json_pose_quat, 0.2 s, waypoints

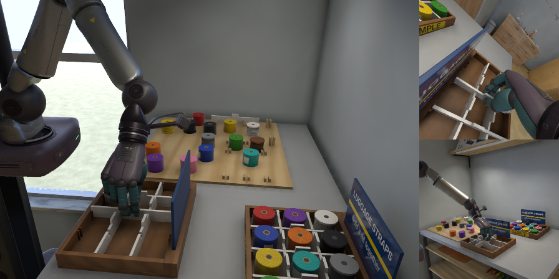R 424 -303 44, -4 -2 -100, -10 -99 3, 2, tips 15 37 125, 24 54 125, 7 54 126, -10 41 61, -21 39 55. Base. Camera 576 -857 455, 1 91 -41, 100 0 2
{"arm": {"position": [0.424, -0.303, 0.044], "rotation": [0.013, 0.999, -0.048, -0.019], "gripper": 0.002, "thumb": [0.015, 0.037, 0.125], "index": [0.024, 0.054, 0.125], "middle": [0.007, 0.054, 0.126], "ring": [-0.010, 0.041, 0.061], "little": [-0.021, 0.039, 0.055]}, "base": [0.000, 0.000, 0.000]}

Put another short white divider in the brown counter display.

{"arm": {"position": [0.424, -0.303, 0.037], "rotation": [0.013, 0.999, -0.049, -0.016], "gripper": 0.000, "thumb": [0.015, 0.042, 0.123], "index": [0.024, 0.052, 0.125], "middle": [0.007, 0.051, 0.124]}, "base": [0.000, -0.001, 0.000]}
